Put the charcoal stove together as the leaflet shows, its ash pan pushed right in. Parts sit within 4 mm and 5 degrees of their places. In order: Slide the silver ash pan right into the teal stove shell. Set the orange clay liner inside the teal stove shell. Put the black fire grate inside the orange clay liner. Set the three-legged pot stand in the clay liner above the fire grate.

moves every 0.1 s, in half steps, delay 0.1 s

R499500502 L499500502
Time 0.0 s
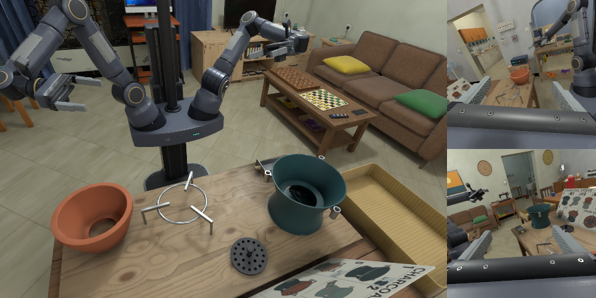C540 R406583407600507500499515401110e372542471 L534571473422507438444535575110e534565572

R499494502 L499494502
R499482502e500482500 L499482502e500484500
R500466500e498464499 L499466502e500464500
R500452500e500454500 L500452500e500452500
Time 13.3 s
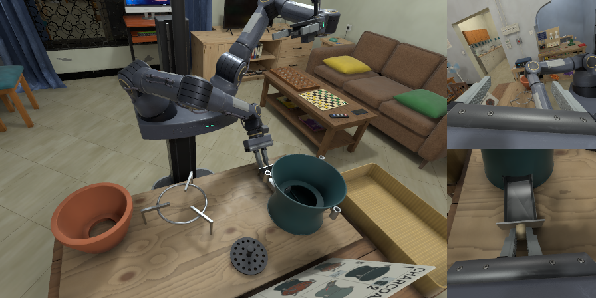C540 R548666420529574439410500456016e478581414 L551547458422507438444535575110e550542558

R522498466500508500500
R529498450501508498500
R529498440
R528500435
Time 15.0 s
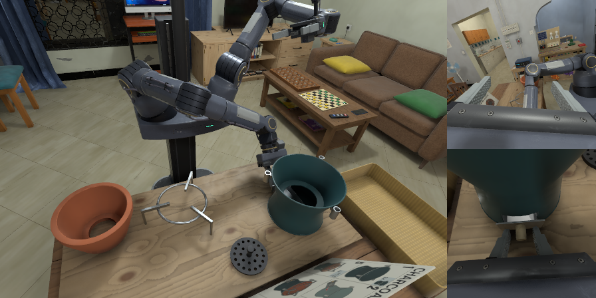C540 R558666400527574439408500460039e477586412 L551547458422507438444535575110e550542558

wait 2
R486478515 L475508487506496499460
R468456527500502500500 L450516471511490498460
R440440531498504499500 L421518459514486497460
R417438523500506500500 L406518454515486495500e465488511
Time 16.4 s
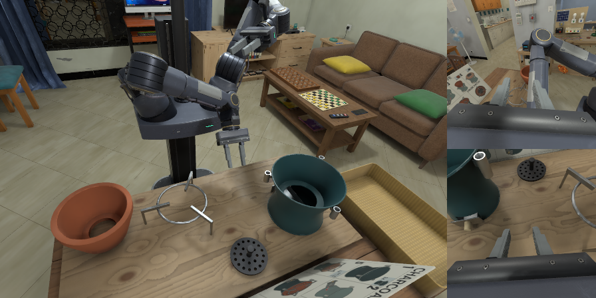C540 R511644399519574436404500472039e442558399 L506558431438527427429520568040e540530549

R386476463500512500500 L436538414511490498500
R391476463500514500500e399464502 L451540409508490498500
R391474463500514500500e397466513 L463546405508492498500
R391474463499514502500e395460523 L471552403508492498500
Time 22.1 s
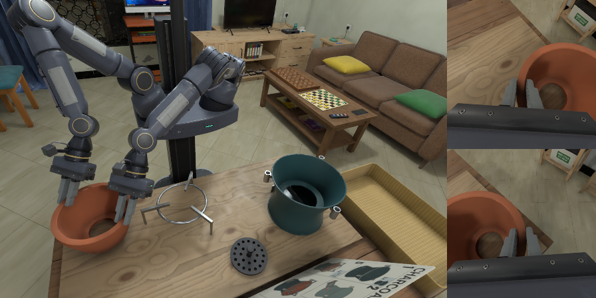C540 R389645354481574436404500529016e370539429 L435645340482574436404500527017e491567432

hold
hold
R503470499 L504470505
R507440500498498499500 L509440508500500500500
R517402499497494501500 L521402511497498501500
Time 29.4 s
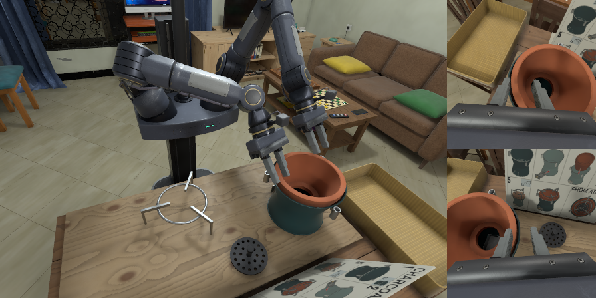C540 R538613360542573446423497436030e435552400 L577611392540575447422498437040e540522487

R387490480501502498500 L396484455508514503500
R387498476 L397504446508514503500
R389504477502504501500 L401518439508514503500
R392508476502506501500 L408526436506512502500
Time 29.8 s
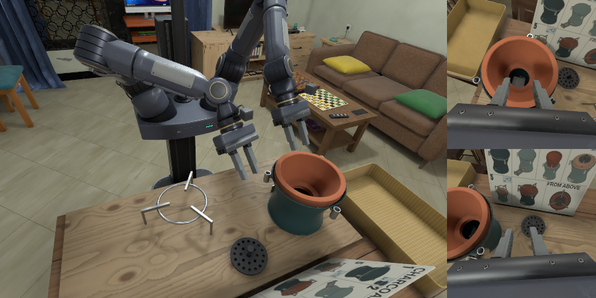C540 R515611355542573446422498437030e414546402 L555609382534579448416500446040e537523479

R391510478500506500500 L410532436506512502500
R389510481500508500500e423484527 L413534435505512503500
R388508490502514501500e431480534 L415538432505512503500
R395506504502520501500e445474541 L421542431506514502500
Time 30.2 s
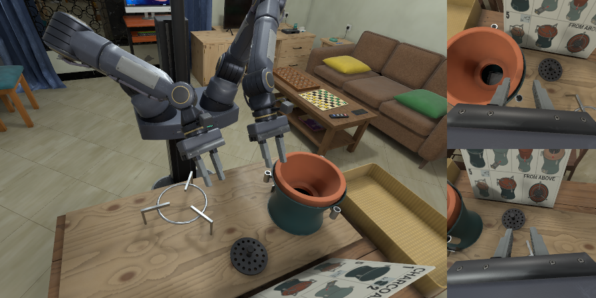C540 R492613351539574444419498442030e398542408 L537616368528582449412501453040e532530463

R409506523502528501500 L436550426510520504500
R433508542503532499500 L456554427513526506500
R459514561504536500500 L478556431516532505500
R474522574503538502500 L490558437516534505500
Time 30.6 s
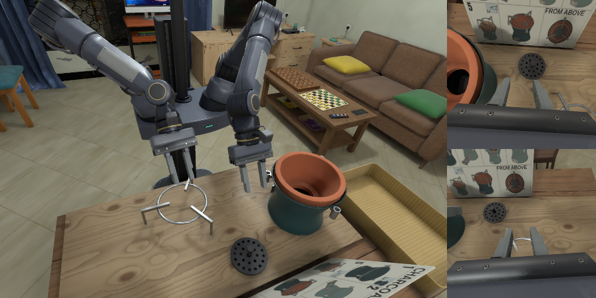C540 R475615356527575439409500459030e394535417 L524627352518586453406502467040e532544447

R488530582502538501500 L502562442516534505500
R498536589503538499500 L504566446516532505500
R505544593504540500500 L505562458511522505500
R507550593504540500500e581528452 L503548473505512503500
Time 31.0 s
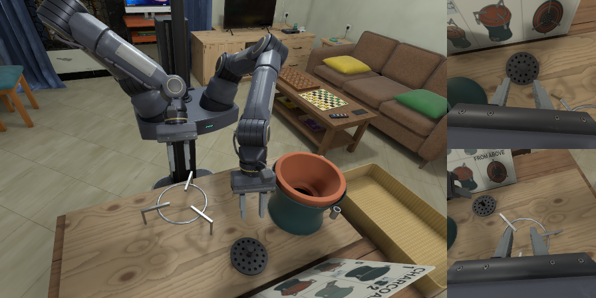C540 R472622373510576436401500485030e404534414 L524640340504592462400501490040e536565436

R510558585503536499500e590540448 L503524488
R511564571503532499500e592546452 L501506498500502500500
R506558542502522501500e571542462
R502546515502514501500
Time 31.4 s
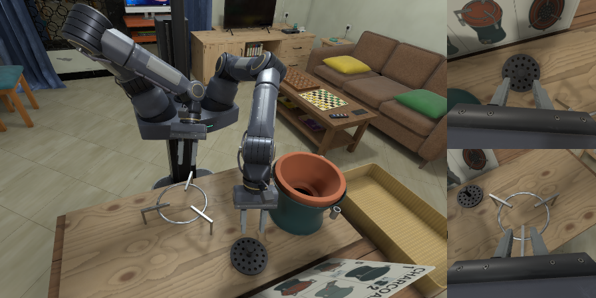C540 R474635389494577437400500510030e421543405 L525645337502593463400500494040e536569434

R500524500
R500508500
hold
hold
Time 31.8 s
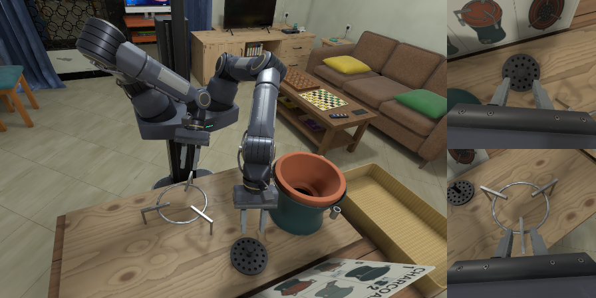C540 R475639390491578438401500514030e423545403 L525645337502593463400500494040e536569434

hold
hold
hold
R502498501 L501498503
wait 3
L500516496
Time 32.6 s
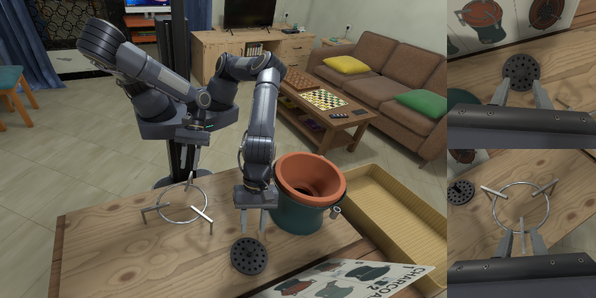C540 R475639389491578438401500514030e423545403 L525645338502593463400500494040e536569434

L500536488
L498550485
L499552483
L500548486
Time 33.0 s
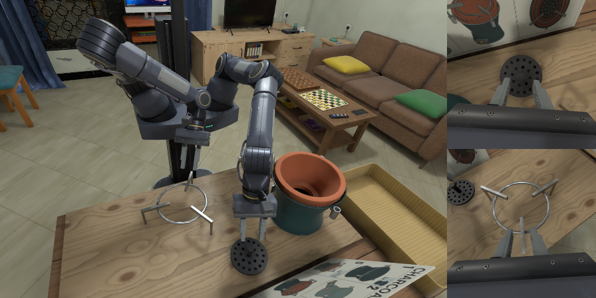C540 R475639389491578438401500514030e423545403 L525654334502593463400500494040e534577431

L501544487
L500532488
L500524493
L499514497
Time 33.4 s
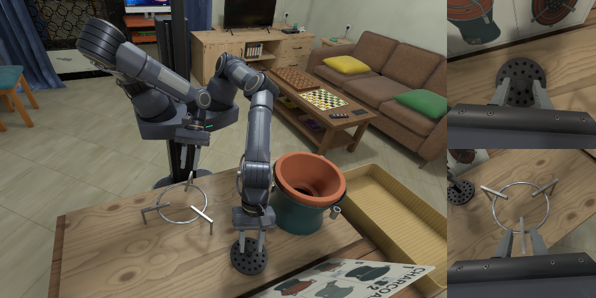C540 R475639389491578438401500514030e423545403 L525662331502593463400500494040e531585428

hold
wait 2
L501498503500500500460
hold
hold
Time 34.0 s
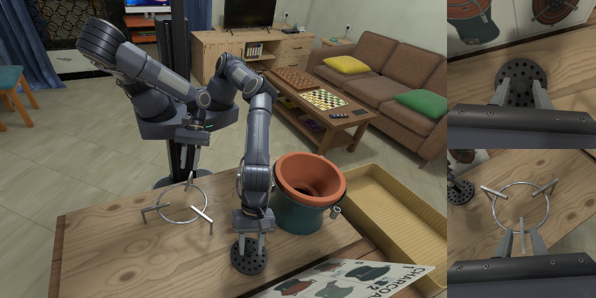C540 R475639389491578438401500514030e423545403 L525663331502593463400500494040e531586428

hold
hold
hold
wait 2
L500468504
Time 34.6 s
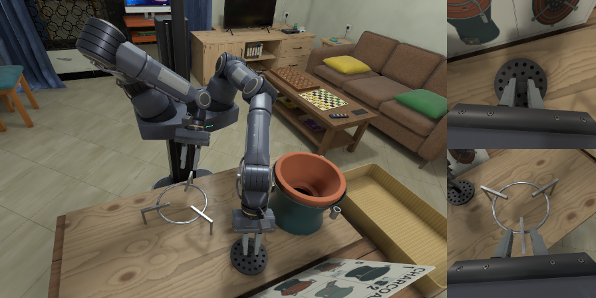C540 R475639389491578438401500514030e423545403 L525663331502593463400500494020e531586428

L501436506
L506400506497496501500e502440511
R500498504 L509382513497494501500
L515374517498492499500
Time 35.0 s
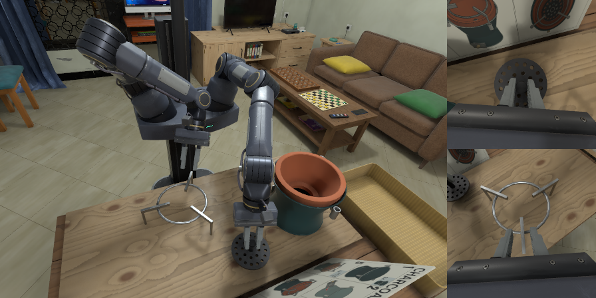C540 R475639389491578438401500514030e423545403 L525650332503593463400500492020e532575431

L521382523500490500500
L529388528500488500500
L538388534500486500500
L545396541500484500500
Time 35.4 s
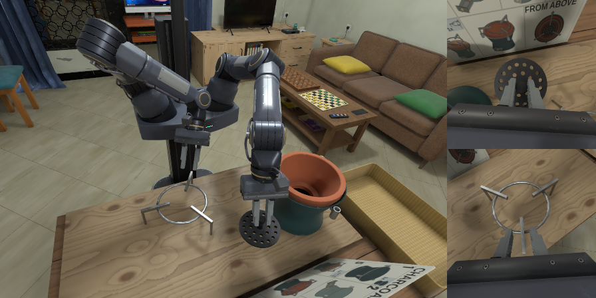C540 R475639389491578438401500514030e423545403 L531626336506593463401500485020e535561437

L556404545499484502500
L570424554498486499500e533444549
L579448562498488499500e539448554
L583470574500486500500
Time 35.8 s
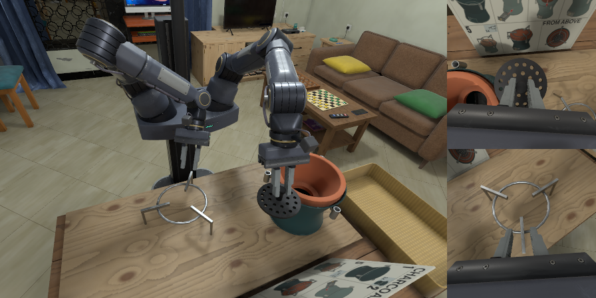C540 R475639390491578438401500514030e423545403 L541610344509593464403500476020e540552445

L583488582500486500500
L582504588500486500500
L576516586500488500500
L563538576500488500500
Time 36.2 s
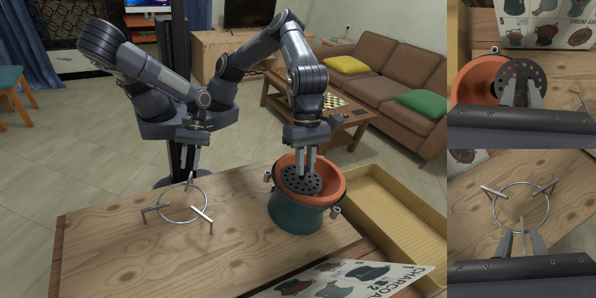C540 R475639390491578438401500514030e423545403 L560608363513593465406500465020e552541463

L551554561500490500500
L527556539
L513546520501498498500
L500524507
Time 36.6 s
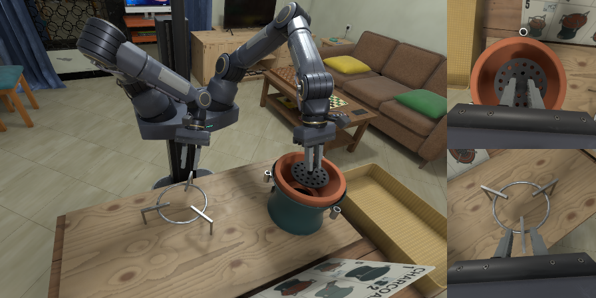C540 R475639390491578438401500514030e423545403 L570620373515593465408499460020e556540468

hold
L496494502500500500500
hold
L497498501
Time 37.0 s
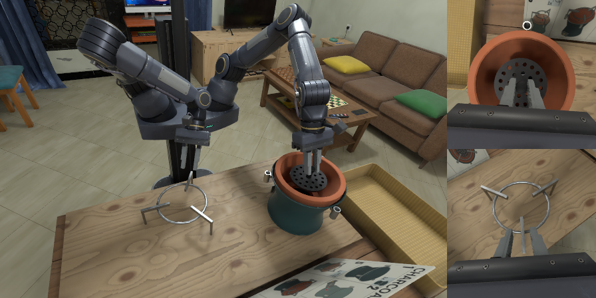C540 R475639390491578438401500514030e423545403 L570622374515593466409500460020e556541468

L498524499
L498552499
L497570501e501524472
L497568501
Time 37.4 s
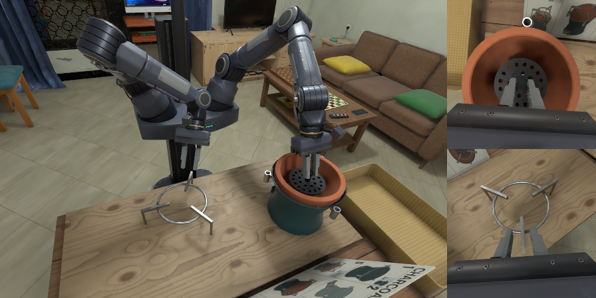C540 R475639390491578438401500514030e423545403 L570630373515593466409500460020e557544465

L496552502
L498532503
L499510502
L498502503
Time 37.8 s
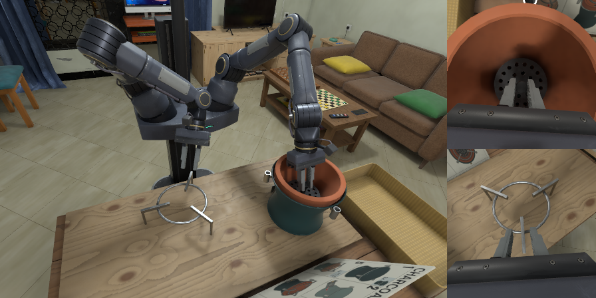C540 R475639390491578438401500514030e423545403 L570640373515593466409500460020e557547462

hold
hold
L499498502500498500520
hold
hold
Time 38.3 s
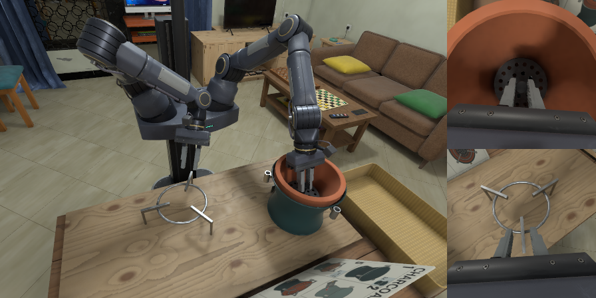C540 R475639390491578438401500514030e423545403 L570641373515593466409500459020e557547461

hold
hold
hold
hold
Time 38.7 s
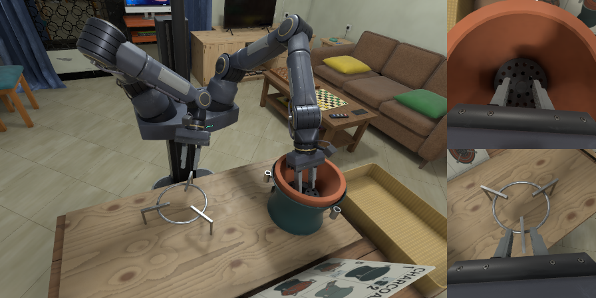C540 R475639390491578438401500514030e423545403 L570641373515593466409500459040e557547461

hold
R496514491 L496472510
R494532480 L493444519498500499500
R494544472 L490418534495500497500
R494544472 L489410547492498497500
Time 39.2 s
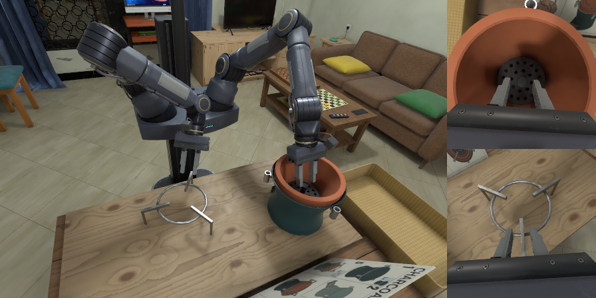C540 R474645386491578438401500514030e424549400 L569631377516592465409500459040e556541467

R496540473 L492412564487498494500
R494536475 L494424579484496492500
R496528481 L496442588480496490500
R496522488 L500458590479494489500
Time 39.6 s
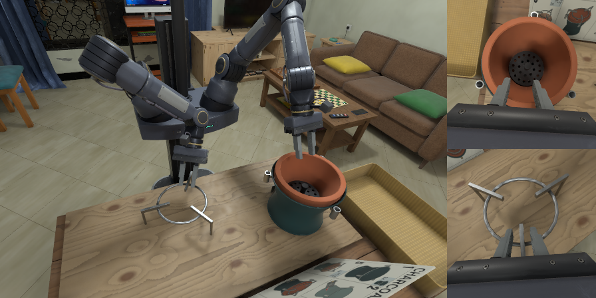C540 R473653380491578438401500514030e425554397 L568615392522586455410500456040e551527488

R497512493 L510486589482496491500
L520510588485496493500
L532528591489498495500
L534532595492498497500
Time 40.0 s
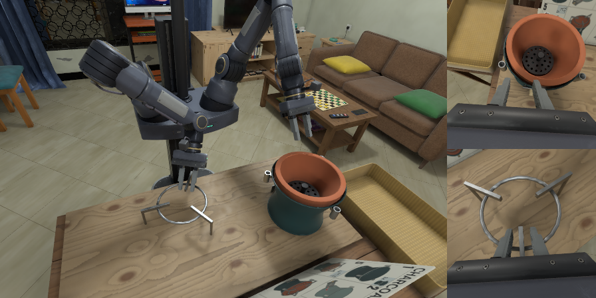C540 R473655379491578438401500514030e425556396 L570615408528579446411500454040e546522500

L531524596493498496500
L527510595493498496500
R499498502 L515498576495498497500
L509492553495498497500
